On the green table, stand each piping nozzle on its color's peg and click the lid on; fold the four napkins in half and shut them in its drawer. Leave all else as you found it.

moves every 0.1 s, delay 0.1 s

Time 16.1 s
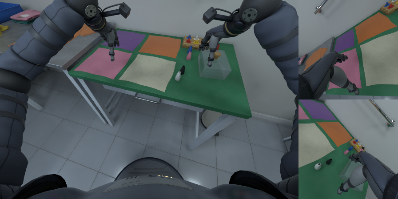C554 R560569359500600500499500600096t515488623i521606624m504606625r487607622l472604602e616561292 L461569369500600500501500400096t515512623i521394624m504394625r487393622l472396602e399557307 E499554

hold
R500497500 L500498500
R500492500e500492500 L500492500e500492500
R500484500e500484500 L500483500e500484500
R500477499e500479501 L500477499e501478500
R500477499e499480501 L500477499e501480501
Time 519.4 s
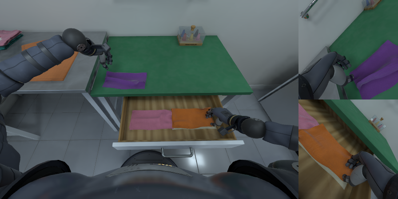C557 R585648309499600505477495597027t515526624i521568625m504568625r488569622l472570609e638552239 L444603373500600501479501402024t515473624i521434625m504434625r488433622l472431609e381563292 E500557

R499488501498500500500
R498484501498500500500 L499499501
R497479502498500499500
R495475503498500499500
R490472504497500500500 L500500501
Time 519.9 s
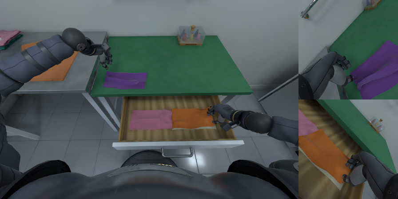C557 R584638310500600502477498597027t515526624i521568625m504568625r488569622l472570609e638548236 L444603373500600501479501402024t515473624i521434625m504434625r488433622l472431609e381563292 E500557

R485470505497500499500 L499501501
R480468506497500499500 L499501502
R476467508496500499500 L499501502
R473465509496500499500 L499501501
R472466510497500500500i500501500m500501500r500498500l500499500 L499502501
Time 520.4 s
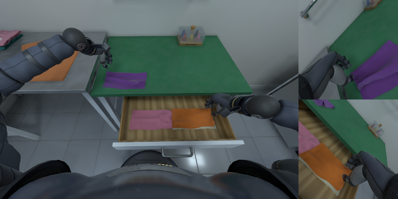C557 R573620314502600495478505597027t515526624i521568625m504568625r488569622l472570609e638552241 L443604374500600501479501402024t515473624i521434625m504434625r488433622l472431609e381563292 E500557

R470470513497500500500t500505499i500498500m500499500 L499502502
R467475516t500502500e490526545 L500502502
R465482520t500507499i500497500e485524551 L500502502
R463488523t500499501i500499500 L499502502
R463492524501500500500t500504499i500497499m500499500 L499502501
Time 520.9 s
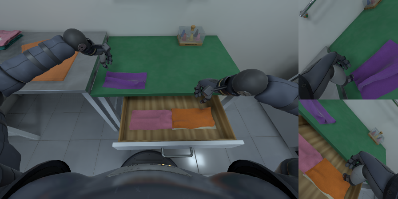C557 R557608322502600492477508597021t515530623i521566625m504567625r488567622l472569609e634562260 L443605375500600501479501402024t515473624i521434625m504434625r488433622l472431609e382563292 E500557

R463493524t500497501i500501500 L500502501
R463494524501500500500 L500501501
R463494524 L499501501
R463494524502500500500 L499502501
R463494524e466503535 L500502501
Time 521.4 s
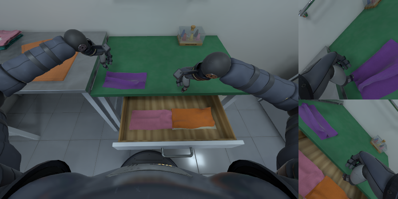C557 R534604337502600494477506597023t515528624i521566625m504566625r488567622l472569609e614573290 L443606376500600501479501402024t515473624i521434625m504434625r488433622l472431609e382564292 E500557

R463493525e467500532 L500501501
R463494525502500501500e464499529 L500501502
R463496525 L500502502
R464498525502500501500 L499502502
R465501526 L499502502
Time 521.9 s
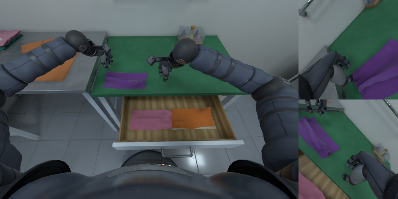C557 R516602350501600496477504597023t515528624i521566625m504566625r488567622l472569609e598573304 L443607376500600501479501402024t515473624i521434625m504434625r488433622l472431609e382564293 E500557

R466504528502500500500 L500502502
R467507528503500500500 L500503502
R470509527503500501500 L499503502
R473509525 L499502502
R475508523502500501500 L500501502
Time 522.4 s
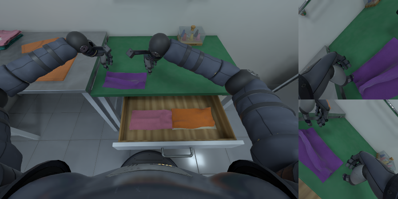C557 R498605365500600499478501597023t515528624i521566625m504566625r488567622l472569609e579574313 L442608378500600501479501402024t515473624i521434625m504434625r488433622l472431609e383565293 E500557

R479507520 L500502502
R482506517502500501500 L499502502
R486504514
R489503511 L500501501
R492502507501500500500
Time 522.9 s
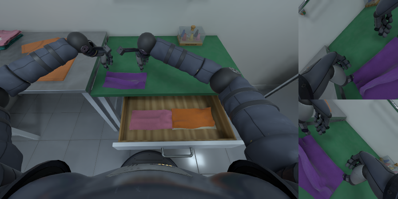C557 R488609375500600501477499597023t515528624i521566625m504566625r488567622l472569609e566574315 L442609379500600501479501402024t515473624i521434625m504434625r488433622l472431609e383565294 E500557

R495502505501500500500
R497501502
hold
hold
hold
R501502500e502499500 L500502500
